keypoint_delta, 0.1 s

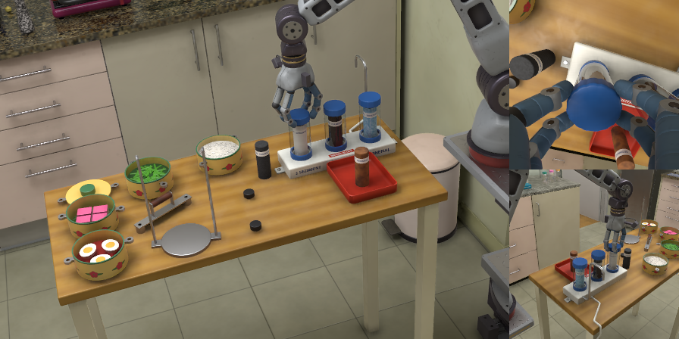R 14 1001 1704, 0 100 0, 82 0 57, 40, tips 19 -28 146, 18 28 146, -18 30 146, -18 -29 146. Camera 2006, -5 56 83, 100 10 0

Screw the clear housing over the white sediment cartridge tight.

R500501500503499503497499497t499500500i500500500m500500499r500500499
